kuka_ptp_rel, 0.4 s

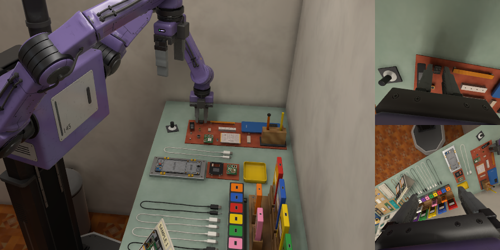R joints 143 -2 76 58 93 134 -169, 419 60 493, 0 0 -100, 0 100 0, 94. L joints 157 48 -31 113 -44 -33 -67, 342 504 28, 0 0 -100, 96 30 0, 25. Torso joints 748. Base. Camera 837 -819 955, -32 76 -56, 92 39 0

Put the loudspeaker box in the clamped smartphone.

R: PTP_REL {A1 -0.02, A2 -0.07, A3 -0.03, A4 -0.10, A5 -0.01, A6 0.03, A7 -0.06}
L: PTP_REL {A1 -0.17, A2 0.15, A3 0.13, A4 -0.18, A5 -0.01, A6 -0.10, A7 -0.03}
L: GRIP(21.2)
